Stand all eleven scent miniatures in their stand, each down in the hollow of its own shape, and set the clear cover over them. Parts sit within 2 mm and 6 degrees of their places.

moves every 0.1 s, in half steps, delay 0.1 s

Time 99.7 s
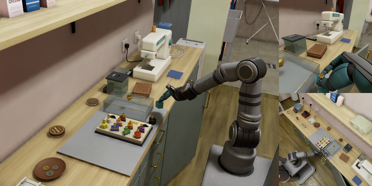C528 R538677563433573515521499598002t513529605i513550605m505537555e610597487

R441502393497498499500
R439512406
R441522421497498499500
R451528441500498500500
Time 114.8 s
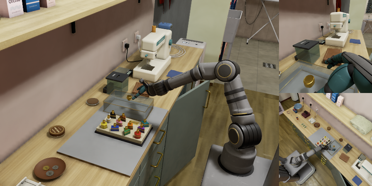C528 R508677577430568521529500596081t512490603i520588605m505585606e597610513

hold
R490506503t500509501i500495501m500495500
R481514504t500512501i500490501m500489500
R470522509t500514501i500487500m500488500
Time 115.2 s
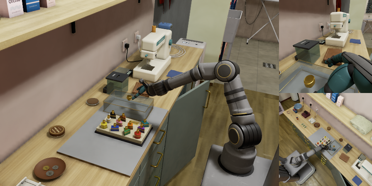C528 R507678577430568521529500596080t513494604i520585605m505587605e597610513

R465526512t500512500i500489500m500488500
R467526511t500505500i500490500m500489500
R470524509t500505500i500495500m500495500
R480516505t500504500i500496500m500495500
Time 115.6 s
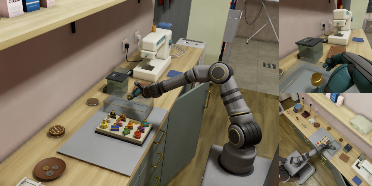C528 R501682578430569521529500596053t513506605i520571606m505572605e593615517

R487510505t500506500i501500500m500499500
Rt500501500i500499500m500498500
Rt500502500i500498500m500498500
Rt500499500i500499500m500499500
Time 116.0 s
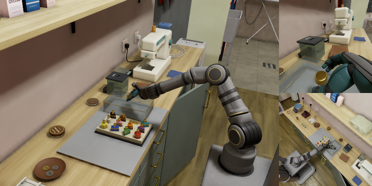C528 R499684579430569521529500596045t513511605i520568605m505569605e590617519

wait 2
Rt500505500i500495500m500495500
Rt500505500
Ri500495500m500495500
Rt500504500i500495500m500495500
Rt500504500i500494500m500495500
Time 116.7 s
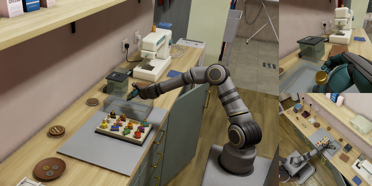C528 R499684579430568521529500596037t513514605i520564605m505564605e590617519

Rt500504500i500494500m500495500
Rt500504500i500494500m500495500
Rt500505500i500494500m500495500
Rt500505500i500494500m500495500
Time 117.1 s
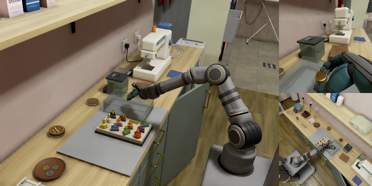C528 R499684579430568521529500596026t513518605i520557606m505558605e590617519

Rt500501500i500498500m500499500
Rt500507498i499496498m500497498
Rt501515496i499493497m500494497
Rt501519494i499491497m500492497
hold
R500494500i498490497m499492497
R500488500
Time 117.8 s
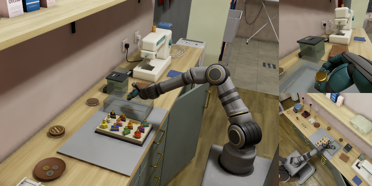C528 R499684579430569521529500596021t513521604i521554605m506555605e590617519

R500478500
R500466500
R500452496
R500440493t504518495
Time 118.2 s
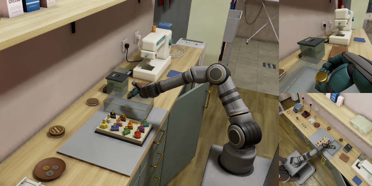C528 R499681579430569521529500596021t511521604i520554605m505555605e591616518

R500428481
R500422469
R496426446
R495436421e518468459
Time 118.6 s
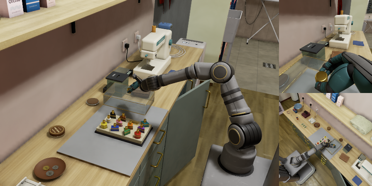C528 R499670576430568521529500596021t512521604i520554605m504555605e593612514

R493452402
R493468390500502500500
R492484389
R493496390
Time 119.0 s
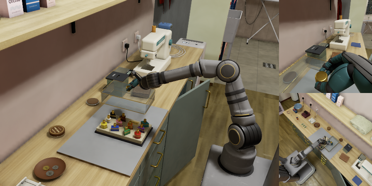C528 R497661561430568522529500596021t512521604i520554605m504555605e596606506

R493504399
R494510408
R495516421
R496520435
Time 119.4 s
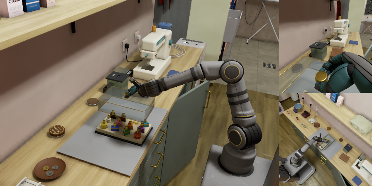C528 R496661543430568522530500595021t512521604i520554605m504555605e595603499

R496524451
R497526464
R498526478
R500520488
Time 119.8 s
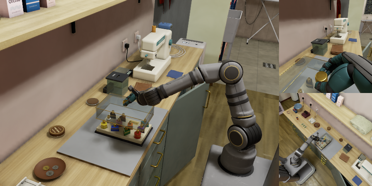C528 R495666533430568522530500595021t512521604i520554605m504555605e593604498

R500514496
hold
hold
hold
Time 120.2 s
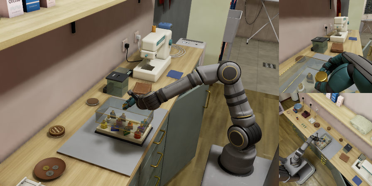C528 R495669531430568522530500595021t512521604i520554605m504555605e592604498

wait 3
R503496501
hold
hold
R501498502
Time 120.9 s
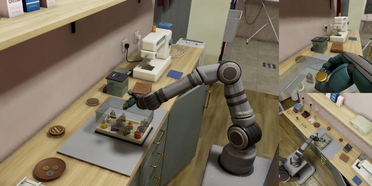C528 R495669531430568522530500595021t512521604i520554605m504555605e592604498

hold
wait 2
Rt504518495
hold
hold
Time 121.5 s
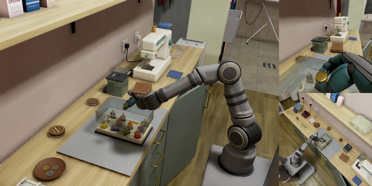C528 R495669531430568522530500595021t513521604i520554605m504555605e592604498

hold
Rt502518495
hold
hold
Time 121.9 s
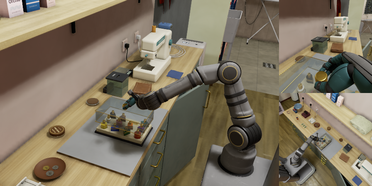C528 R495669531430568522530500595021t513521604i520554605m504555605e592604498

hold
R501500502
R501502502
R501506502500498500500
R500510500
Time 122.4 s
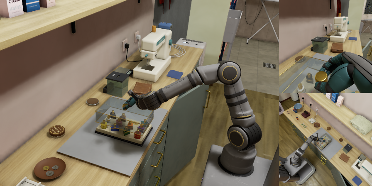C528 R495669531430568522530500595021t513521604i520554605m504555605e592604498

R501512502498496501500
R500512500
R501512502
R501512502500500500500
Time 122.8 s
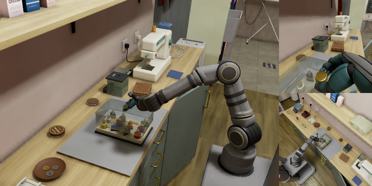C528 R495671531430568520528500596021t513521604i520554605m504555605e592605499

R501512502
R501512502
R501512502
R500512500
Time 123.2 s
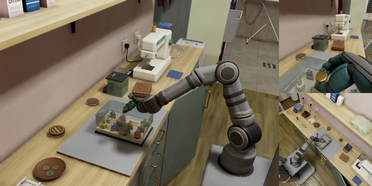C528 R495674531430568520528500596021t513521604i520554605m504555605e591605500

R500512500
R500512500
R501512502
R500512500
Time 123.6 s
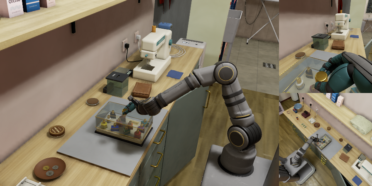C528 R495676531430568520528500596021t513521604i520554605m504555605e590606501

R502512499
R502512499
R501512502
R501512502
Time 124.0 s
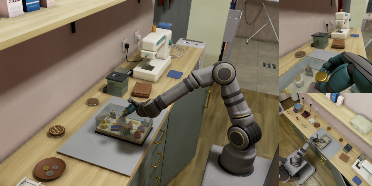C528 R495679531430568520528500596021t513521604i520554605m504555605e589607501

R501512502
R501512502e494508513
R501510502e496508512
hold
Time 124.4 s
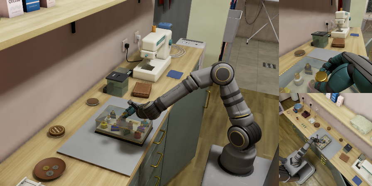C528 R495681531430568520528500596021t513521604i520554605m504555605e588608502

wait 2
Rt501509498i499495499m500496499
R500498500t499500500i500499500m500499500
Rt500499500i500501500m500501500
Rt500499500i500502500m500502500
Rt500498500i500502500m500502500
R500498500t500498500i500503500m500503500
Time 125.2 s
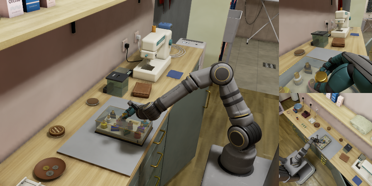C528 R495682531430568520528500596025t513519605i520556606m504557605e587609503

R504490500t500493500i500509500m500509500
R508480498t500491500i500512500m500511500
R514462496t500493500m501508500
R522444494m501504500
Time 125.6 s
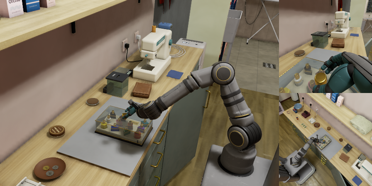C528 R496680531430568520528500596042t512512605i520566606m504566605e588608503

R533424489
R544412483
R552416478
R553428475
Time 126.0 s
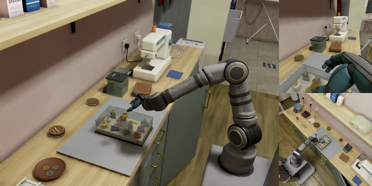C528 R502667529430568520528501596046t512510605i520569606m505568605e597601494

R547444477
R537456480
R525468487
R513476495
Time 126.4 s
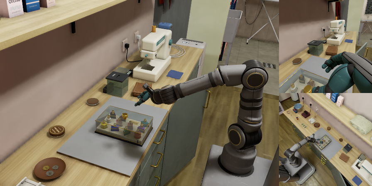C528 R510657525430568520528500596046t512510605i520569606m505568605e608597478

hold
R501494502
hold
hold
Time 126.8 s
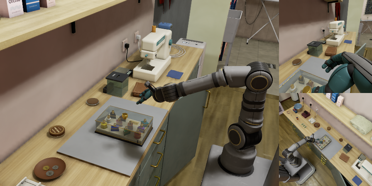C528 R511655524430568520528500596046t512510605i520569606m505568605e610597474

hold
hold
hold
hold
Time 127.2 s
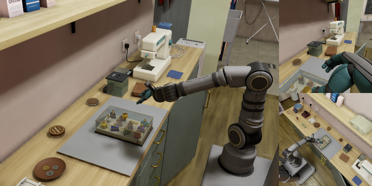C528 R511655524430568520528500596046t512510605i520569606m505568605e610597473

hold
hold
hold
hold
